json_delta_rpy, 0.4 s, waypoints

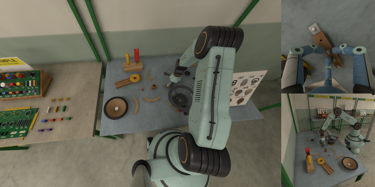R 500 -135 19, -1 0 -100, 50 -87 -1, 24, tips 0 -20 133, 18 10 133, -17 10 133. Base. Camera 34 203 751, 48 -5 -87, -10 -99 0

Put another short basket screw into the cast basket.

{"arm": {"position": {"x": 0.0, "y": 0.0, "z": -3.1}, "rotation": {"roll": 0.0, "pitch": -0.1, "yaw": 0.0}, "grip": 0.10, "thumb": {"thumb_x": 0.0, "thumb_y": 6.0, "thumb_z": 0.0}, "index": {"index_x": -5.0, "index_y": -3.0, "index_z": 0.0}, "middle": {"middle_x": 5.0, "middle_y": -3.0, "middle_z": 0.0}}, "base": {"forward": 0.0, "left": -0.2, "turn_left": 0.0}}
